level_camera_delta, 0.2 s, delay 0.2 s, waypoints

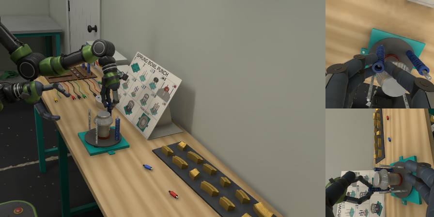R -336 586 1147, 93 35 -14, -38 88 -29, 80, tips 0 -49 145, 12 48 146, -12 48 146. L -171 637 1289, -4 100 3, 63 5 -77, 9, tips 0 14 145, 12 -12 146, -12 -12 146. Base. Camera 783, 4 44 90, 100 -9 0

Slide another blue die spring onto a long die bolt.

R500500500500500501501t500500500i500500500m500500500 L500526500501500498491t500487495i500512494m500511496 B500499500
